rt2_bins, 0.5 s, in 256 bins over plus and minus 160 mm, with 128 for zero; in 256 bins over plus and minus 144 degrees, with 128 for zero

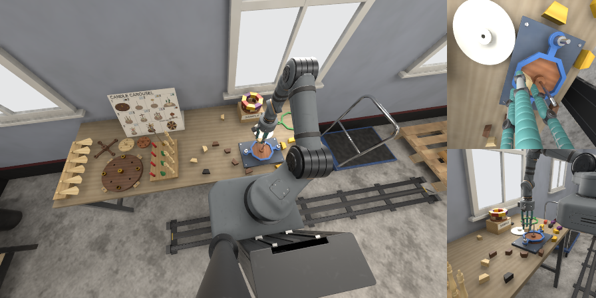R 474 -168 97, -1 0 -100, -49 -87 1, 38. Base. Camera 3 159 941, 46 -7 -89, -16 -99 0

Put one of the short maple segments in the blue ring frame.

0 126 127 121 128 128 128 198 128 128 128
